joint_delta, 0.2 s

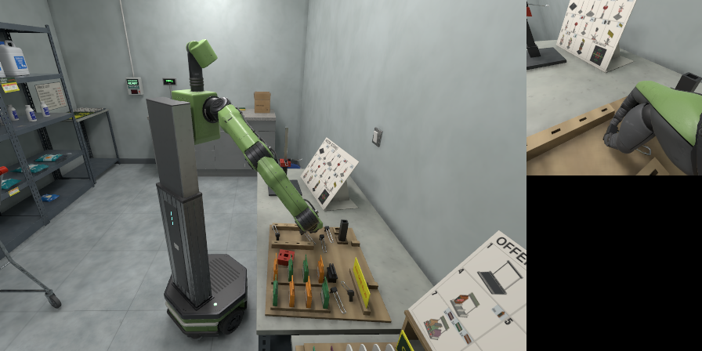R joints -52 66 38 69 90, 123 -615 892, 11 46 -88, 98 -17 4, 4, tips 15 33 124, 15 61 125, 6 44 69, -10 40 61. Torso joints 799. Base. Camera -684 -1125 1579, 66 62 -42, 69 -73 1

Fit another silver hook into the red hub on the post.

R500500500500500496t501514496i502487495m500500498r500501498 B500500500
